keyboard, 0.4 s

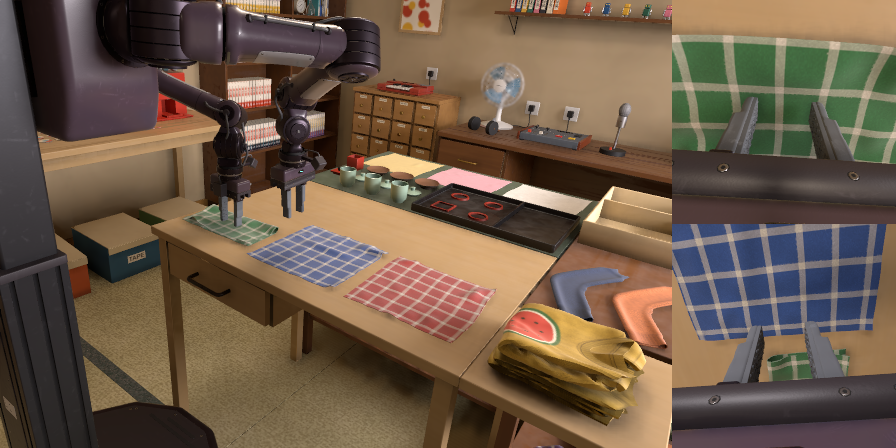R -77 450 1128, 3 100 5, -61 6 -79, 36. L -257 533 1242, 0 100 0, 79 0 -62, 46. Base. Camera 1332, 2 39 92, 100 -6 0

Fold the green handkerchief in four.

L> f3
